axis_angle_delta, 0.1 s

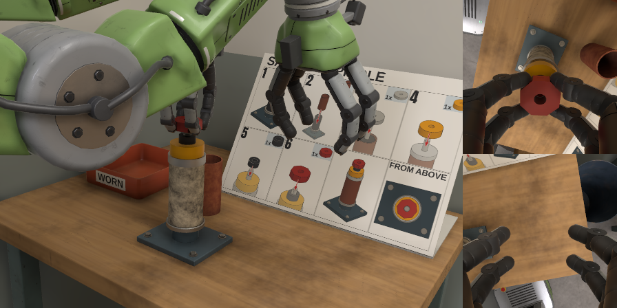R 537 -356 1096, 29 -10 -95, -33 -95 0, 60, tips 18 -38 147, 18 38 147, -18 38 147, -18 -38 147. L 572 -142 1061, -1 0 -100, 98 18 -1, 18, tips 19 17 145, 18 -17 145, -18 -17 145, -18 17 145. Camera -69 -513 1268, 86 40 -32, 43 -90 5

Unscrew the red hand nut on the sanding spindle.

right position: 0.0 0.0 0.0; gripper: 6.0; thumb: 0.0 0.0 0.0; index: 0.0 0.0 0.0; middle: 0.0 0.0 0.0; ring: 0.0 0.0 0.0
left position: 0.0 0.0 0.2; rotation: 0.01 -0.01 1.00 27.5; gripper: 0.3; thumb: -0.1 -2.0 -1.0; index: 0.0 2.9 -1.6; middle: 0.0 2.9 -1.5; ring: 0.0 -3.1 -1.6
